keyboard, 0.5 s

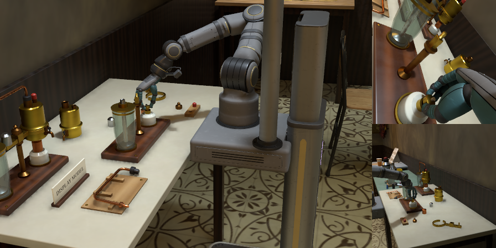R -154 641 1635, 0 100 0, -94 0 -35, 14, tips 13 28 103, 19 54 105, 5 54 105. Base. Camera 733, -1 40 92, 100 3 0

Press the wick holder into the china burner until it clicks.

> f2 s1 x14
